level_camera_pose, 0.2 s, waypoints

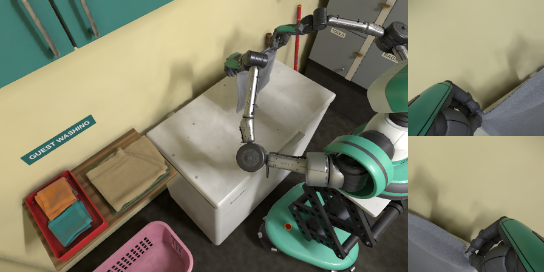R 289 760 984, -26 96 -7, -67 -13 73, 0, tips 15 47 121, 23 56 126, 4 54 124, -13 50 122, -28 52 109. L 115 762 842, 6 97 21, 58 14 -80, 0, tips 17 -52 120, 21 -60 126, 4 -53 124, -12 -51 122, -28 -52 109. Base. Camera 1906, -3 83 56, 100 4 0
R572690496474596493433487573000t500500500i500500500m500500500r500500500l500500500 L529690460506597521558514420000t500500500i500500500m500500500r500500500l500500500 B500500500

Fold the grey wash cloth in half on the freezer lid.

Rt506532480i496476488m501491496 L528691460506597521558514420000t504473481i498526488m501508495r500499500 B498552495
